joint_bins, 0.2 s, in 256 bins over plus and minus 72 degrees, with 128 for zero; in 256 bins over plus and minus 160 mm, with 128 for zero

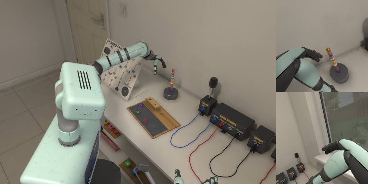R joints -1 130 36 137 -145 32 -27, 434 -111 438, 36 82 -44, 93 -30 21, 81, tips 13 -10 103, 18 89 104, 3 90 105. L joints -39 79 59 84 100 -74 60, 328 723 239, 29 -19 -94, -54 -84 0, 81, tips 12 10 103, 20 -89 104, 5 -90 105. Torso joints 225. Base. Camera 318 -456 981, -8 78 -62, 99 10 0

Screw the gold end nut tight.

done
